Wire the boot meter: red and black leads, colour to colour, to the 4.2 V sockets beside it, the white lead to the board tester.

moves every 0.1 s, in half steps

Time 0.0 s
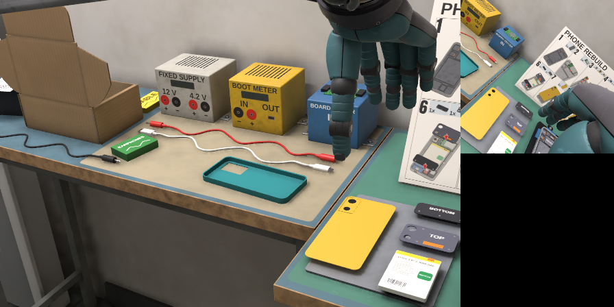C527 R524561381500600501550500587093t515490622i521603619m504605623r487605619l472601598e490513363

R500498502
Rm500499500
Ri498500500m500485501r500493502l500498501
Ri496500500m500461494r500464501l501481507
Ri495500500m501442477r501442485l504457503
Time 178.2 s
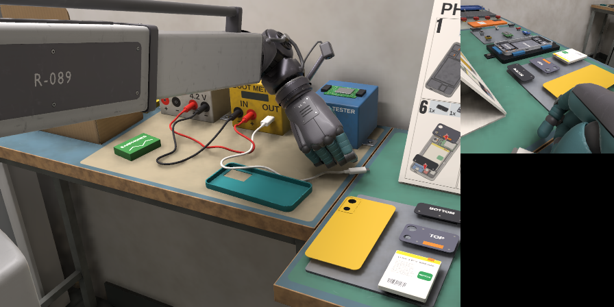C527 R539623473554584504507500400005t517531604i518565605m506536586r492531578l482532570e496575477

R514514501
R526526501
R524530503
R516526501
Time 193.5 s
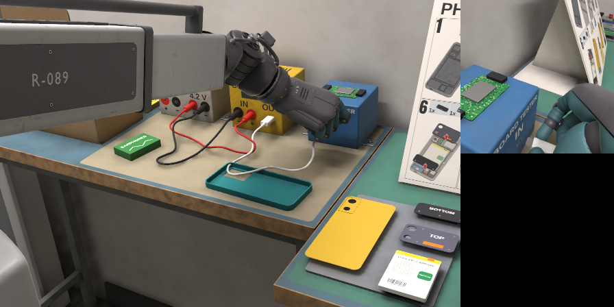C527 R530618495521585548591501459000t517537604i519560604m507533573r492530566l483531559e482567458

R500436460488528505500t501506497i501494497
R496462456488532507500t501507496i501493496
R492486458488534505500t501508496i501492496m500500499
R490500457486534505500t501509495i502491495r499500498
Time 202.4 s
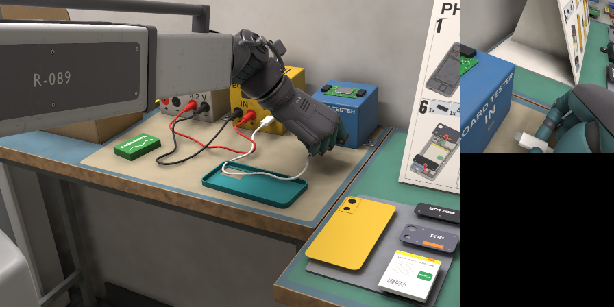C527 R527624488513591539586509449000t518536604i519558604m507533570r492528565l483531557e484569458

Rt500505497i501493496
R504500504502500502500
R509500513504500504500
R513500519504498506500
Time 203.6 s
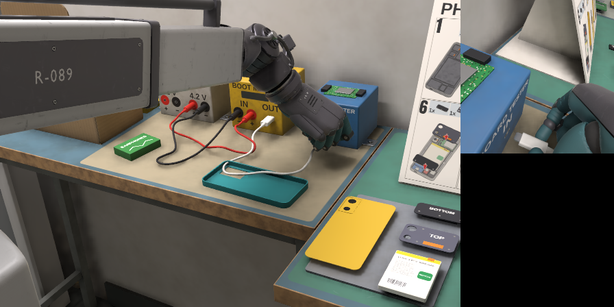C527 R530624492510592539585513448000t518536604i519558604m507533570r492528565l483531557e488568462

R506496508486508497500
R504498508488508497500
R504498506
R504500506
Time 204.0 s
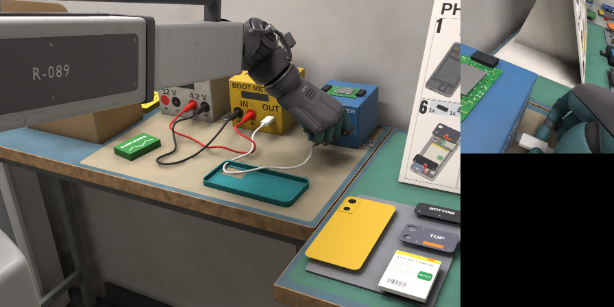C527 R531623493513594532583508444000t518536604i519558604m507533570r492528564l483531557e489568468

R506500506
hold
R504500504t501506496i502491495
Rt502508495i502490494
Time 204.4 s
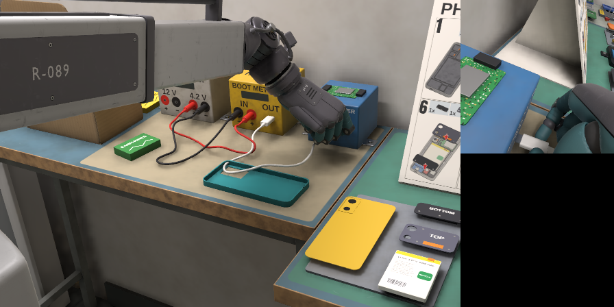C527 R531623494513594532582508444000t517536604i520558604m507533570r492528564l483531557e489568469

Rt502509494i502488492
Rt502511493i502487491
Rt503515490i503484488m500500501l500500501
R502502502500502500500t504523483i505478481r500501499
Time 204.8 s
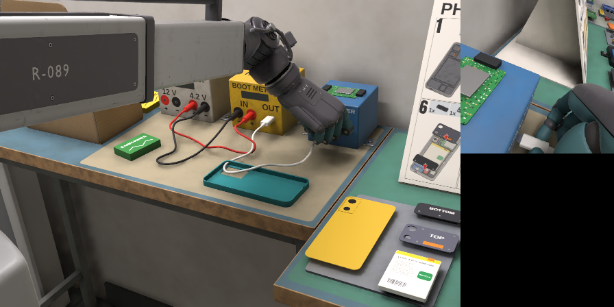C527 R531623494513594533582508444000t518536604i519558603m507532570r492528564l483531557e489568469

R504504502t504525481i506477480
R506504506498504500500t504526479i506476479
R506502508500506500500i506477480r500500498
R505502510500506500500i506478481m500500499
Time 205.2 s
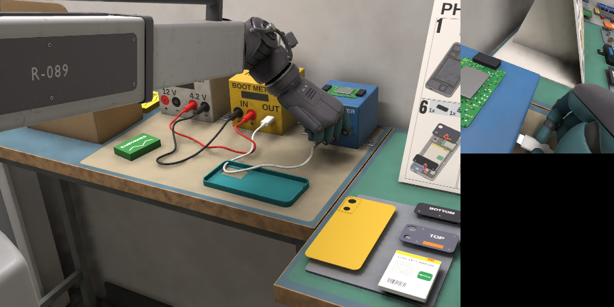C527 R531624494514594532580508441000t516537604i519556602m507532570r492529564l483531557e489569470

R507502512500506500500
hold
Rt507526477
hold
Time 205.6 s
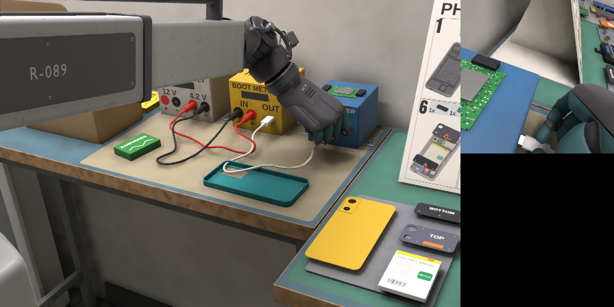C527 R531624495515594532579508439000t515538604i519556603m507532570r492529564l483531557e489569472

hold
R506502506502498504500
R504500504505496510500
R504500502511496519500
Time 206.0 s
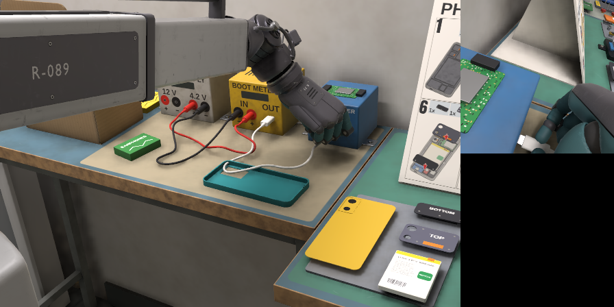C527 R531623495510593535579514441000t515538605i519556602m507532570r492529564l483531557e490568470

R504500502513496525500t508526476i506478482l501500500
R504498504509498517500
hold
R504500504502500502500
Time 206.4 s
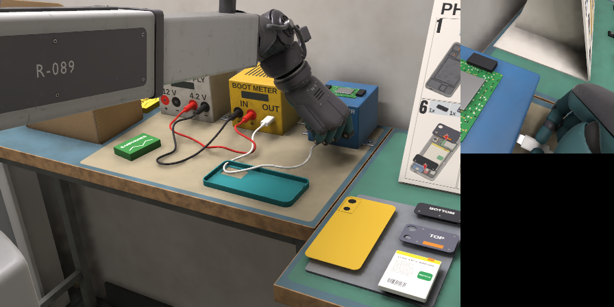C527 R531623495501592540578524442000t516538605i519556603m507532570r492529564l483531556e495565467

hold
hold
R504500502t506525476i505480484
Rt506522480i504483488
R504498502t506518484i503487492
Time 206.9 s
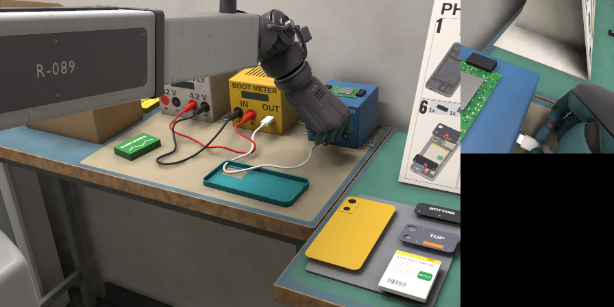C527 R531623495500592540578525443000t516538605i519556603m507532569r492529564l483531556e495565467

R504498502t505516486i502489494
Rt505515487i502490495
Rt503514488i501491496
Rt503513488i501492496
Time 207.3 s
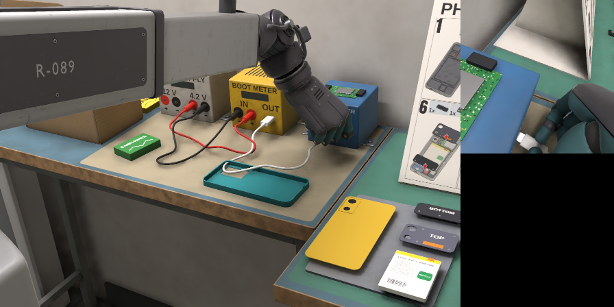C527 R530623495500592540578525443000t518537605i519556603m507532569r492529564l483531556e495565467

Rt503512489i502493496
Ri501493497
Rt502511490i501494497
R497500490498500500500i500494498
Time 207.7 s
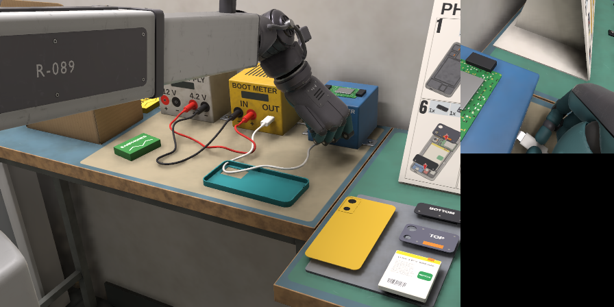C527 R531623494500592540578525443000t519537605i519556603m507532569r492529564l483531556e495565467

R487500475t501510491i501495498
R476500461492500502500t500509492
R471502452486500501500t498505495i500497499
R469504448482498501500t498504495i500498499m500500501
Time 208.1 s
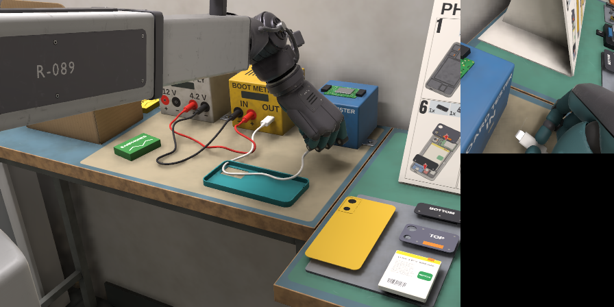C527 R526623487500594535578522441000t520537605i519556603m507532569r492529564l483531556e490565462

R469504446480498501500t498504496l501500501
R469506446480500501500t499504496m500500502r499501500l501500502
R469510448480500501500t499505495i501495498m500500501
R472512456484500501500t500506495i501494497r499500499l501500501
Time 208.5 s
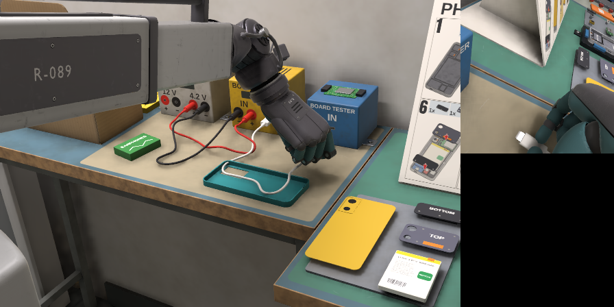C527 R519625475500598521578513439000t519537604i519557604m507532571r492529565l483530557e484565457

R480512465488500501500t500505496i501495498m500500499r500500498
R489508477i501496498
Rt499503497i500497499m501500500r500500499
Rm500500502l501501502
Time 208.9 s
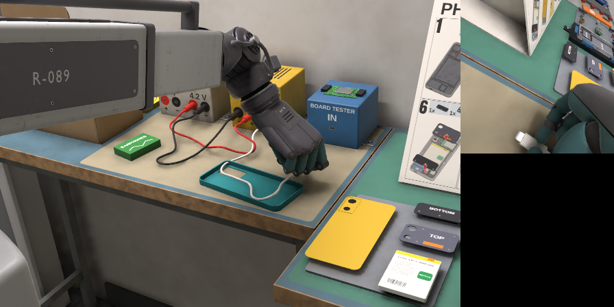C527 R516626469499599516578511439000t519537604i519557604m507532570r492529564l483530557e481567454

Rr499500500
Rm500500502l501500503
R496502494498510504500
R491504487493522510500
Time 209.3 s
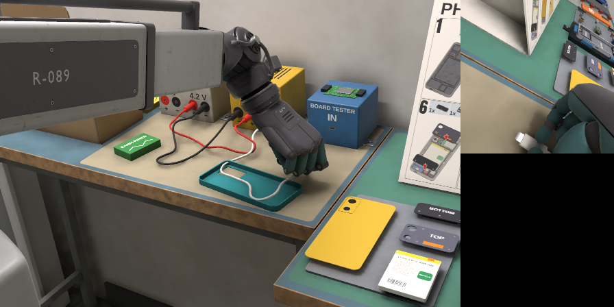C527 R515627469499599516577511437000t518537604i519558604m507532572r492529566l483531559e482567454

R491506487494520508500
R494508494498508504500t500504496i501496498
R498508498t500503497
R500508500m500501501r500500499
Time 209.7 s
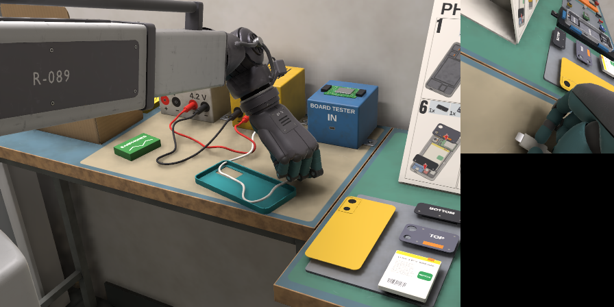C527 R514628467496599514570512430000t518537604i519558604m507532573r492529566l483530559e483568456

hold
hold
R502500500
hold
Ri500497499l500500501
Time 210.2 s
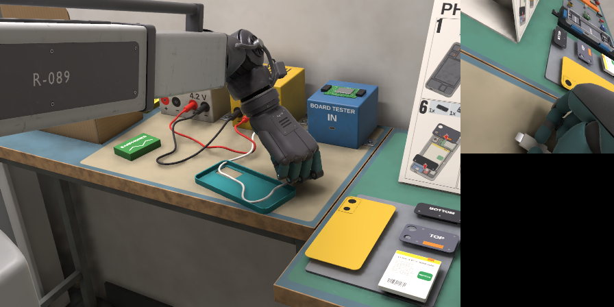C527 R514629467496599513571512430000t519537604i519558604m507533574r492529566l483530559e483568456

Rt500501499i500499499r500500499
Rt500499500i500501500r500500501l501500500
Rr500500501l501500500
Rt500499500i500501500r500500499
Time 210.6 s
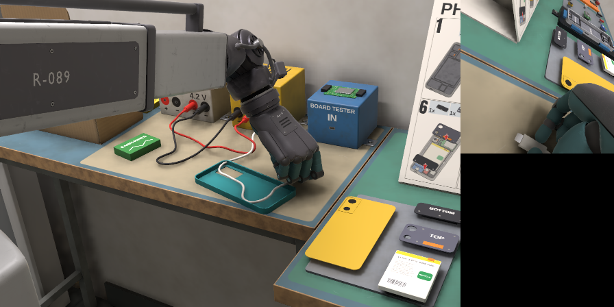C527 R514629467496599513571512430000t519536604i519559604m507533574r492529567l483530559e483568456

Rt500499500r500500499
Rt500497500i500503501m500500503r500500502l500500502
Rt500494501i499506501m499501508r499500505l500500505
Rt499495501m499502510r499500505l500501508
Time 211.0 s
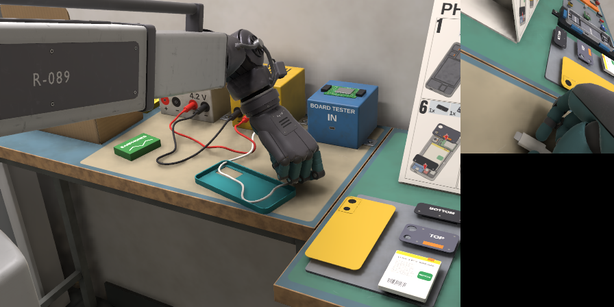C527 R514629467496599513571512430002t519532605i519563605m507534579r492529570l483530562e483568456

Rt499497500i499504500m499503508r499500505l500501505
Rm500501504r500501503l500501503
Rm500501503r500501503l500501502
Rl500501502
Rm500501502r500501502l500501502
Rr500501502l500501502
Rl500501502
